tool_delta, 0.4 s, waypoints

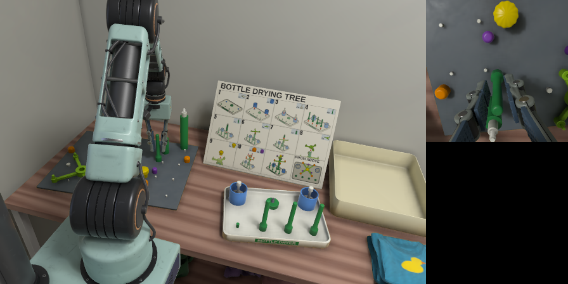R -157 672 937, 0 100 0, -100 0 0, 24. Base. Camera 747, 3 57 82, 100 -5 0

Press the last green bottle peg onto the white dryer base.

R500500521500500500500 B500500500
